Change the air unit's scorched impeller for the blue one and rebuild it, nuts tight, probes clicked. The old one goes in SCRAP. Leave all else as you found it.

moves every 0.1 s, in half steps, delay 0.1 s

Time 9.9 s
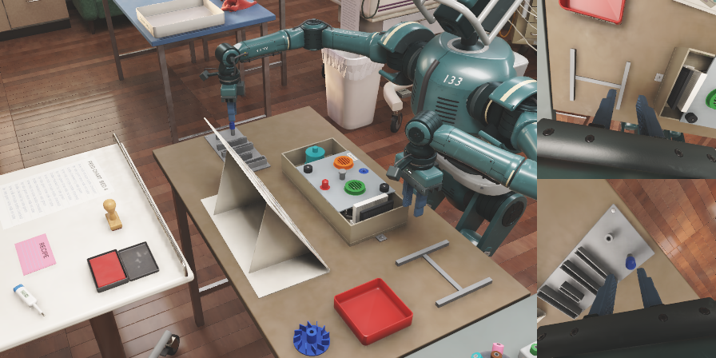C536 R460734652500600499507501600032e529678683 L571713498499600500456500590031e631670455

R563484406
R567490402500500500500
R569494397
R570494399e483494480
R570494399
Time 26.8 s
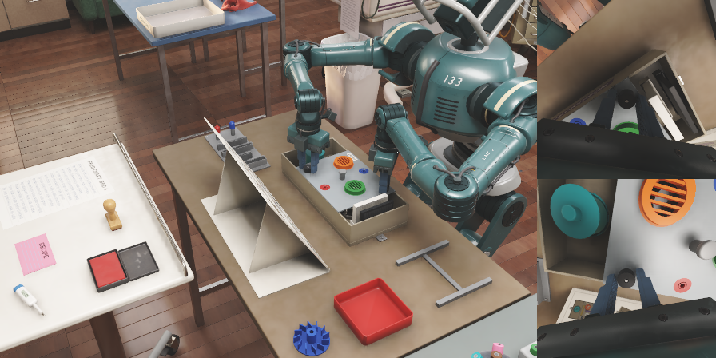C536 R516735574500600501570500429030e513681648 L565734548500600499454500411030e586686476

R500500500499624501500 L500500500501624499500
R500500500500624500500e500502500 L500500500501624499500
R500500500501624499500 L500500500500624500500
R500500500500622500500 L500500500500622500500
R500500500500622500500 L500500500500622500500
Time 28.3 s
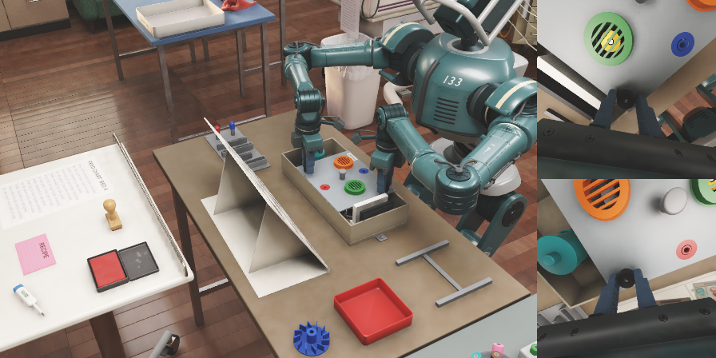C536 R516735574500600500535500406023e513682648 L565734548500600500565500576030e586681475

R500500500501472501500 L500500500500528500500
hold
hold
hold
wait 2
R499500499
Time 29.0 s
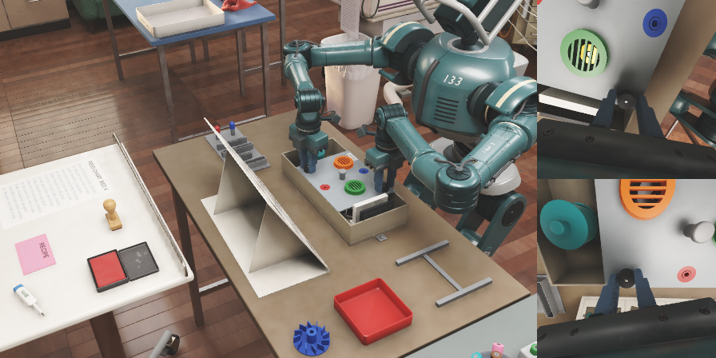C536 R516735574500600500563500422023e513682648 L565734548500600500586500551030e586681475

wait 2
R499500499501450499500 L500500500500450500469
R499500499503400500500 L500500500500400500500
R499500499501378501500 L500500500499380501500
R499500499500376500500 L501500499500378500500e501500499
R499500499500376500500e499488501 L501500501500378500500
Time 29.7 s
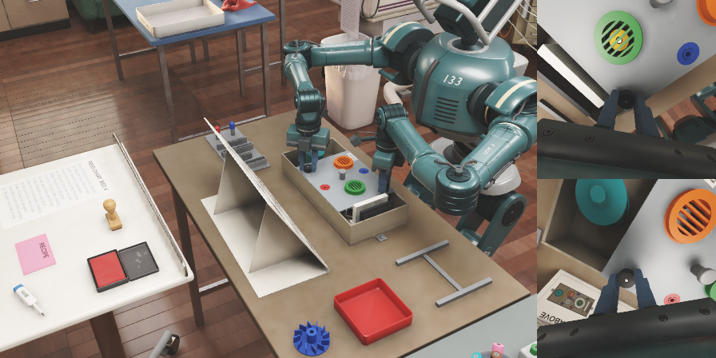C536 R516735574500600501598500479023e513681648 L565734548500600500534500594024e586682475

R499500499500376500500 L501502501500378500500
R499500499500376500500 L501502501500376500500
R500500497500378500500 L501502501500376500500
R500500497500376500500 L501502501500376500500
R500500497500376500500 L501502501500378500500
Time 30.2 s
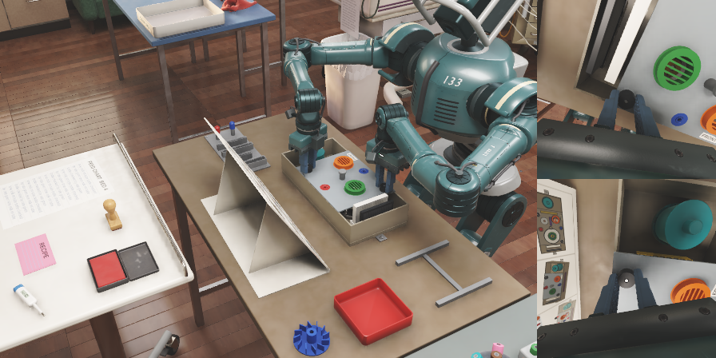C536 R516734574500600500562500579023e513680648 L565734547500600500430500572024e586683475

R500500497500376500500 L500502503500378500500
R500500497500376500500 L500502503500378500500
R500500497500376500500 L500502503500376500500
R500500497500376500500e500494497 L500502503500376500500
R500500497500378500500 L500502503500378500500
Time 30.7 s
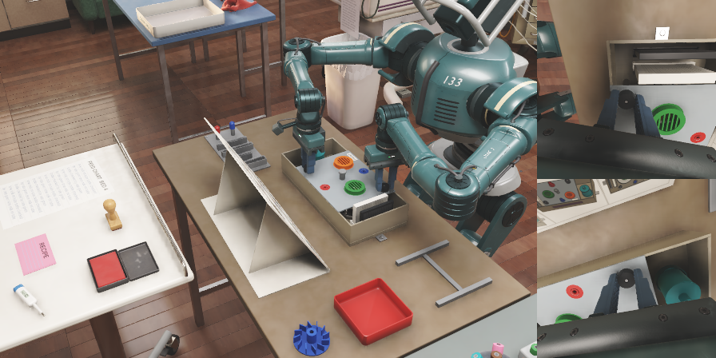C536 R516734574500600499455500589023e513680648 L565734547500600500405500469024e586685476

R501500499500394500510 L499502501500376500500
R499502499500476500507 L499502501500378500500
R499502499500566500500 L499502501499378501500e499506499
R500500500500612500500e500498494 L499502501499378501500
R501498501500622500500 L497502500499376501500
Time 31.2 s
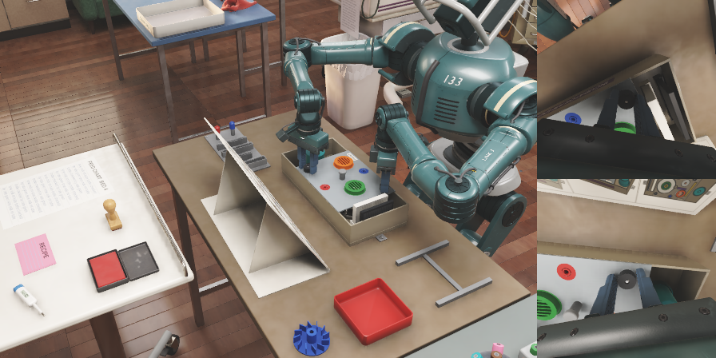C536 R516735573500600499438501578030e513680648 L565734548500600500487500401024e586687476

R500498500500624500500 L497502500500376500500
R499502501500622500500 L497502500500378500500
R499500499500622500500 L497502500499378499500
R500500500499624499500e500502500 L499502499499392499510
R500502500499624499500 L499502499500476500506
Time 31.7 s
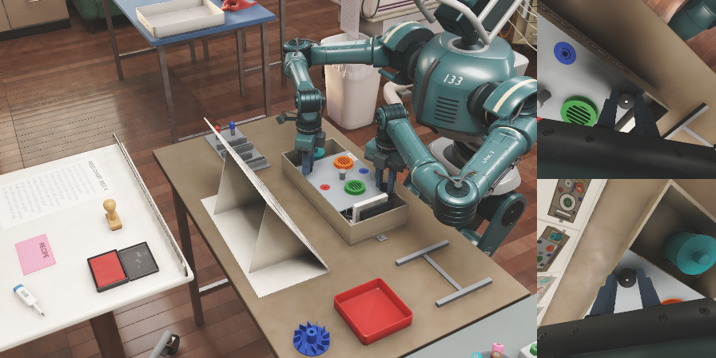C536 R516734573500600500543500590030e513680648 L565734548500600501583500444024e587690476

R499502501500624500500 L500502500500566500500
R500498500500622500500 L500500500500614500500
R500500500500622500500e500500500 L500500500500622500500
R500502500500622500500 L500500500500622500500
R500500500500624500500 L500500500500624500500
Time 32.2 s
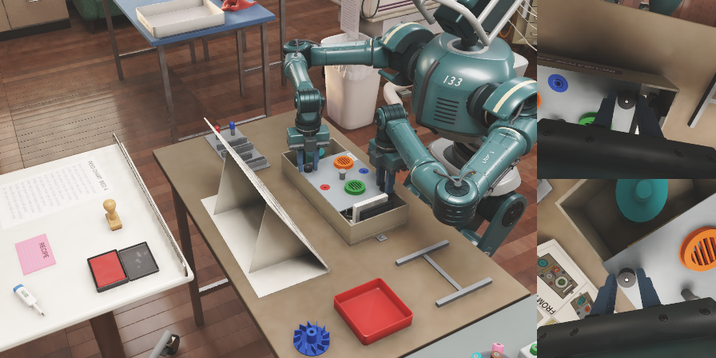C536 R516735573500600500600500500030e513681648 L565734548500600500530500405030e586689476

R500500500500624500500 L500500500500624500500
R500500500499624501500 L500500500500624500500
R500500500499624501500e500498500 L500500500500624500500
R500500500500622500500 L500500500500622500500
R500500500500624500500 L500500500500622500500e499486499
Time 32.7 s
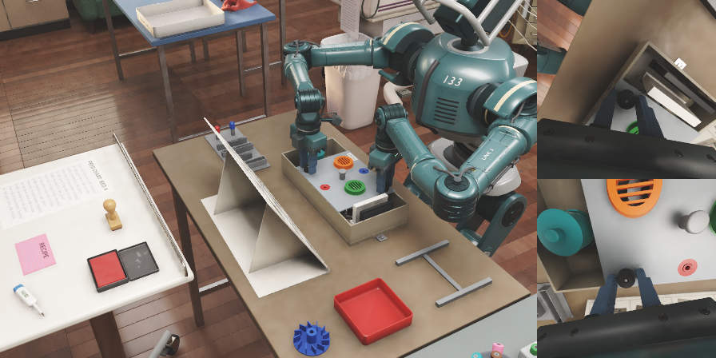C536 R516735573500600500543500410030e513682648 L565734548500600499427500432030e586687476

R500500500500622500500 L500500500501622499500
R500500500500624500500 L500500500501624499500
R500500500500608500470 L500500500500624500500
R500500500500524500500 L500500500501624501500
R500500500500434500500 L500500500501624499500
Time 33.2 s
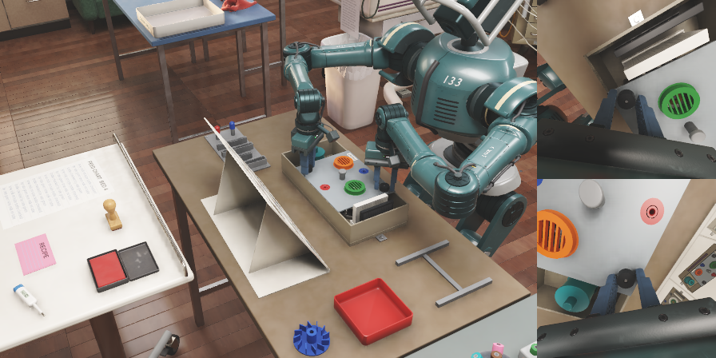C536 R516735573500600500447500415025e513683648 L565734548500600499407500536030e586684476

R499500499500386500500 L500500500500622500500
R499500499500376500500 L499500501500622500500
R499500499500376500500e499486499 L500500500500624500500
R499500499500376500500 L499500499500624500500e501486496
R499500499500376500500 L499500499500622500500
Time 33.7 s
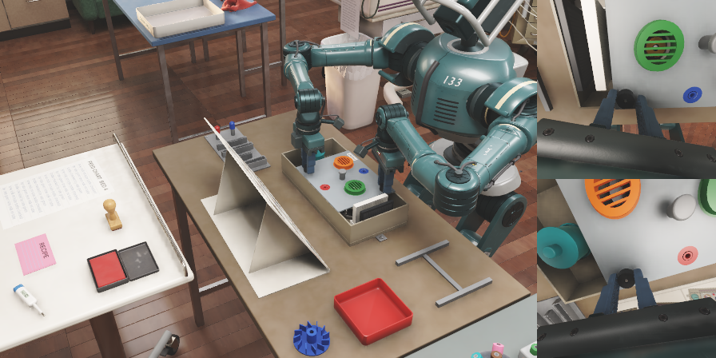C536 R516735574500600500544500410023e513682648 L565734548500600500492500600030e586683476

R499500499500376500500 L500500500500606500470
R499500499500374500500 L500500500500524500500
R499500499501374501500 L500500500500434500500
R499500499501376501500 L500500500500386500500
R499500499500376500500 L500500500500376500500
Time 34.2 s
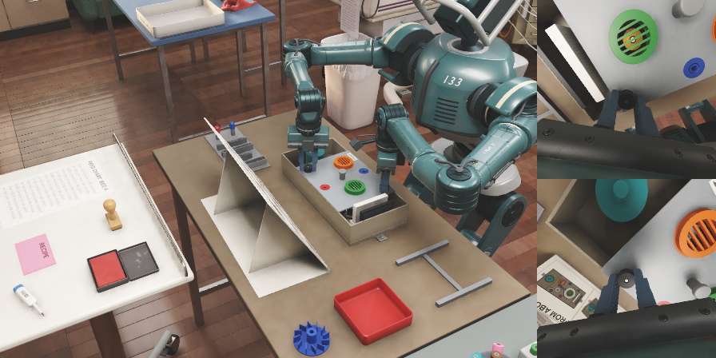C536 R516734574500600500600500502023e513681648 L565734548499600500513500599024e586681475

R500500497500376500500 L500500500500378500500
R500500497501376501500 L500500500500378500500
R500500497500378500500 L500500500500378500500
R500500497500376500500 L500500500500376500500
R500500497500376500500e500494497 L500500500500376500500
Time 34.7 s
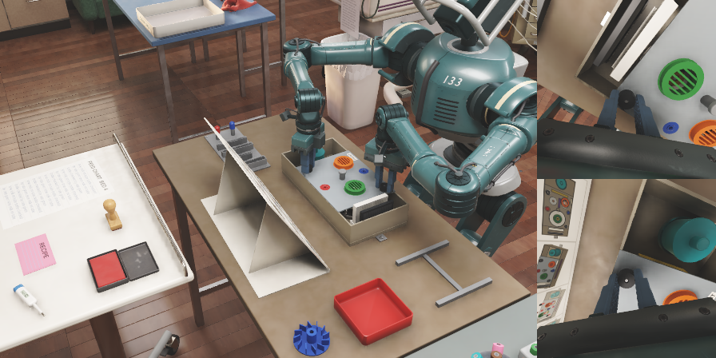C536 R516734574500600500543500590023e513680648 L565734548500600500416500554024e586684475

R500502497500384500500 L500500500500386500500
R500502497500424500500 L499500501500426500500
hold
R499502499500494500500
L499500501500500500500
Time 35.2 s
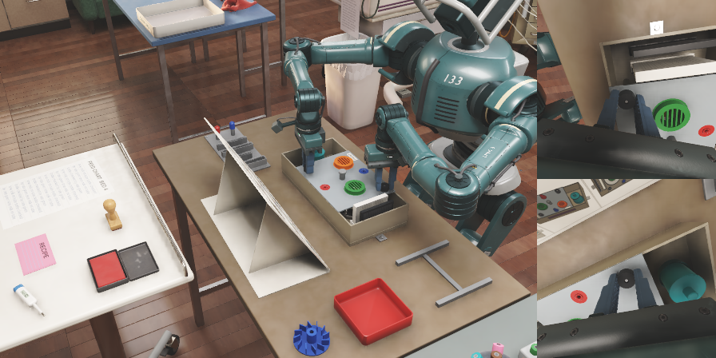C536 R516734574500600499478501597023e513680648 L565734548500600500400500491024e586685476

hold
hold
R500502497500450500500 L500500500500452500500
R500502497500400500500 L500500500500402500500
R500502497500380500500 L500500500500380500500e499502501
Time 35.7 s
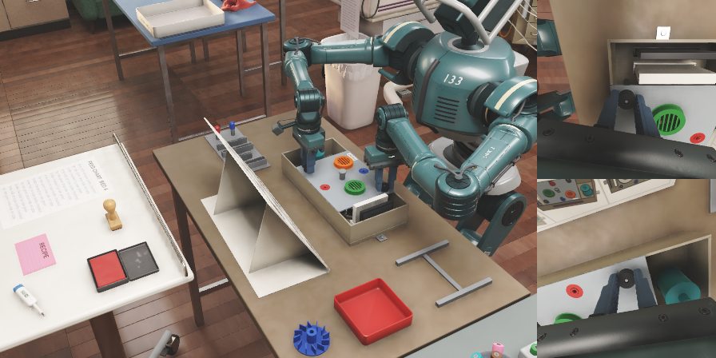C536 R516734574500600499455501589023e513680648 L565734548500600500405500468024e586685476

R499502499500394500510e499492501 L499500501500378500500
R499502499500474500507 L499500501500376500500
R500500500501566501500 L499500501500378500500
R503498500500614500500 L500500500500378500500
R500500500500622500500 L500500500499376499500
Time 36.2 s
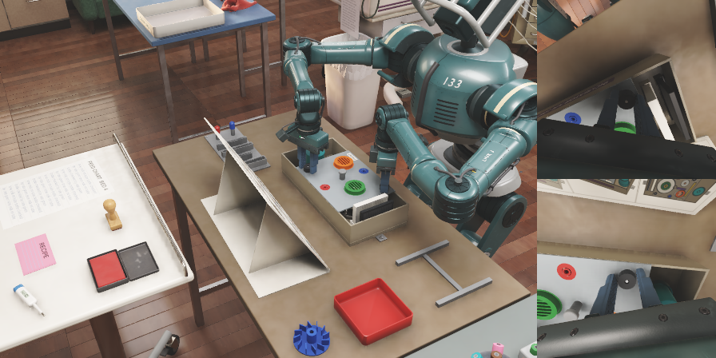C536 R516734573500600500438500579030e513679648 L565734548500600500487500401024e586687476

R499502501500622500500 L500500500499378499500
R500500500500624500500 L500500500500376500500
R500500500500624500500 L500500500500376500500
R500500500499622501500 L500500500499394499510
R500500500499622501500e500496503 L500500500499478499506
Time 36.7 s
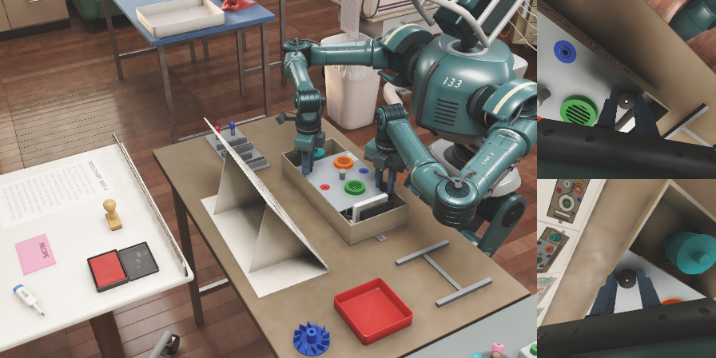C536 R516735573500600500544500590030e513680648 L565734548500600501583500445024e586690476

R500500500500622500500 L500500500500566500500
R500500500499624499500 L500502500501614501500
R500502500500624500500 L500502500500624500500
R500500500500624500500 L500500500500624500500
R500500500500622500500 L500500500500622500500
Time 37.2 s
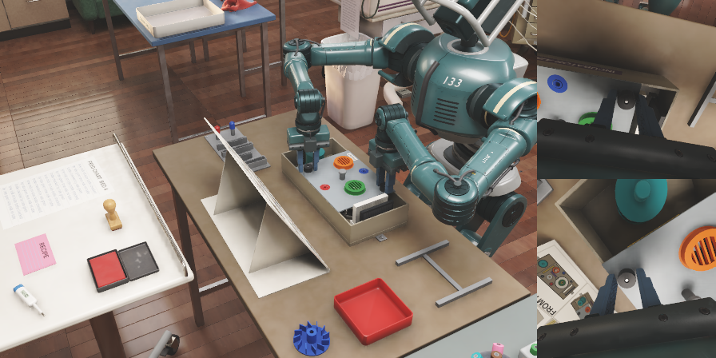C536 R516735573500600500600500500030e513680648 L565734548500600500530500405030e586689476

R500500500500624500500 L500500500500624500500
R500500500499622501500 L500500500500622500500
R500500500499622501500 L500500500500622500500e500484497
R500500500500624500500 L500500500501624499500
R500500500500624500500 L500500500501624499500
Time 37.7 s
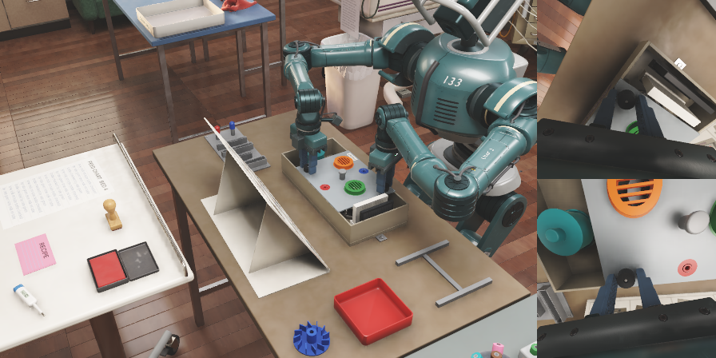C536 R516734573500600500543500410030e513682648 L565734548500600499427499432030e586686476

R500500500500622500500e500500500 L500500500500622500500
R500500500500622500500 L500500500500624500500
R500500500500606500470 L500500500500624500500
R500502500500524500500 L500500500501622499500
R500500500500434500500 L500500500501622499500
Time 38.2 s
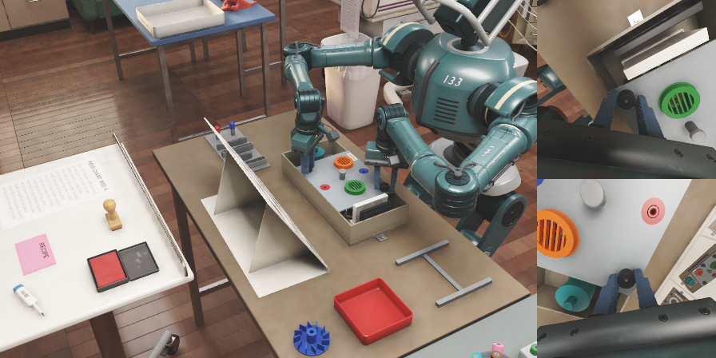C536 R516735574500600501448501415024e513683648 L565734548500600499407500536030e586684476

R500500500500388500500 L500500500500622500500
R500500500500378500500 L500500500500624500500
R500500500500376500500 L500500500500624500500
R499500499500376500500e499490501 L499500499501624499500
R499500499500378500500 L500500500501622499500e501490496
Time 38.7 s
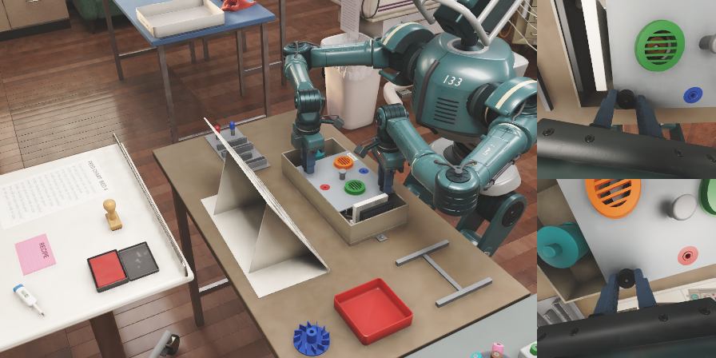C536 R516735574500600500545500411024e513682648 L565734548500600500492500600030e586682476

R499500499500376500500 L500500500500606500470
R500500500500376500500 L500500500500524500500
R500500500500376500500 L500500500500434500500
R499500499501376501500 L500500500500386500500
R499500499501376501500 L500500500500376500500
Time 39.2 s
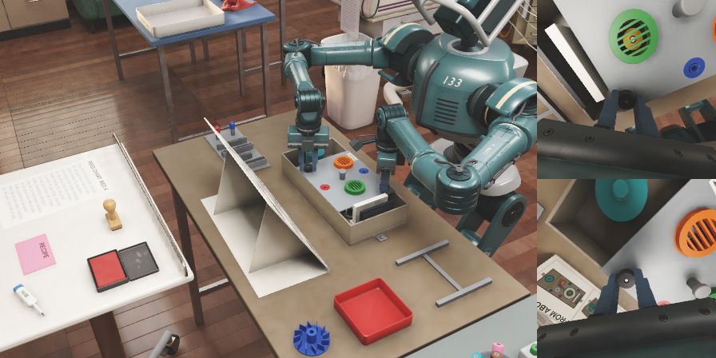C536 R516734574500600500600500501024e513681648 L565734548500600500513500599023e586681475

R499500499500376500500 L500500500500376500500
R499500499500378500500 L500500500500378500500
R499500499501376501500e500492497 L500500500500378500500
R499500499501376501500 L500500500500376500500
R499500499500378500500 L500500500500376500500
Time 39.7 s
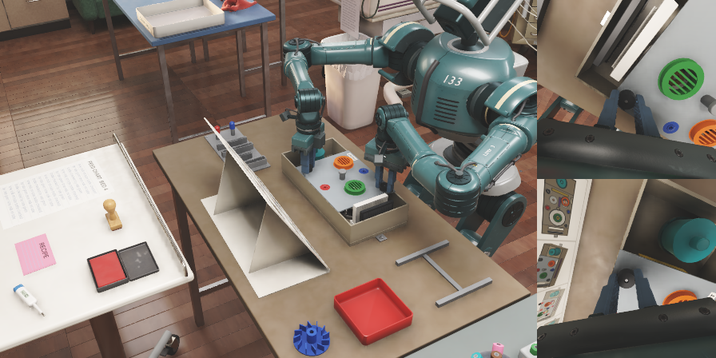C536 R516734574500600500541500591024e513680648 L565734548500600500416500555023e586683475

R499502499500378500500 L500500500500378500500
R499502499500376500500 L500500500499378499500
R499502499500376500500 L500500500499376499500
R499502499501376501500 L500500500500376500500
R499502499501386501500 L500500500500378500500
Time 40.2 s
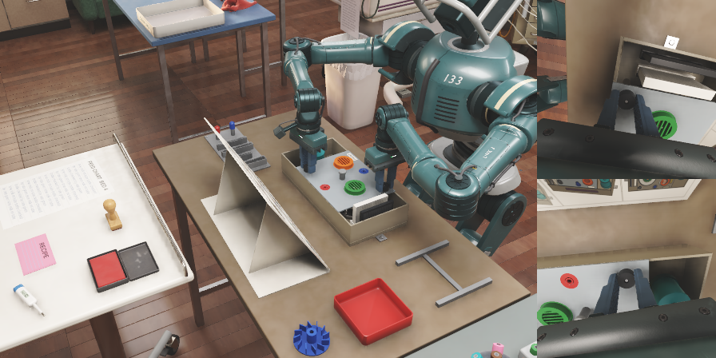C536 R516734574500600499436501577024e513680649 L565734548500600500415500448023e586686476

R499502499500428500500 L500500500499376499500e497502500
R499502499500472500500e499492501 L500500500499376499500
L500500500500376500500
L500500500500378500500
L500500500500378500500
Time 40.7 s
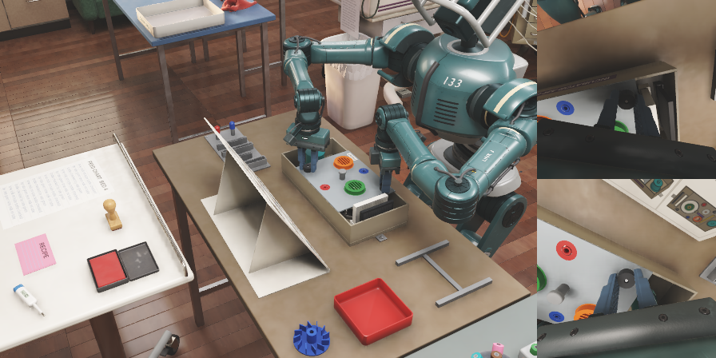C536 R516734574500600500409500542024e513678648 L565734548500600500510500400023e586688476

L500500500500376500500
R500498500 L500498500500376500500
R500496500 L500494500500386500500
L500494500500428500500
R500498497 L500498500500472500500
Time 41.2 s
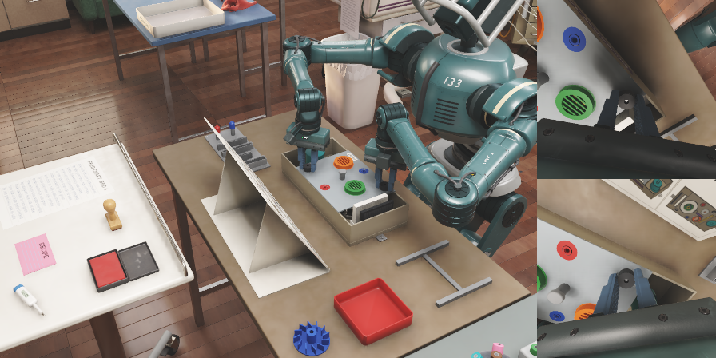C536 R516734574500600500409500542024e513678648 L565733548500600500592500460023e586690476

hold
hold
R500474500500506500500 L501476499500524500500e496462499
R502452507500510500500 L504454490500552500500e501440490
R506452538499514501500 L518460462500582500500e530454470
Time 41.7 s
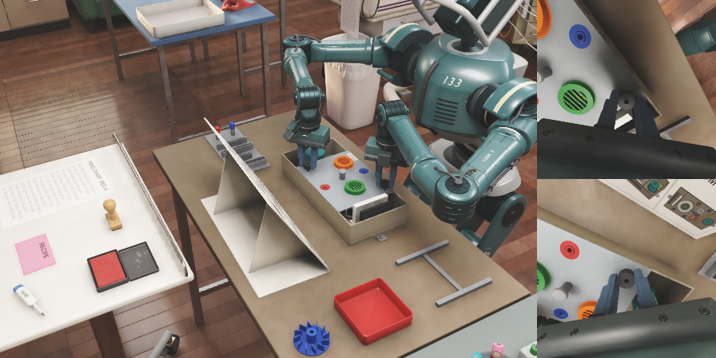C536 R516730573500600500411500545024e513677648 L565730547500600500589500454023e586688476

R513466572500518500500 L534484433500602500500
R517486594500520500500 L544512416500608500500
R519504601501520499500 L545534411499606499500
R521516608501520499500 L541560419499606499500
R520520612501520499500 L536582430499608499500
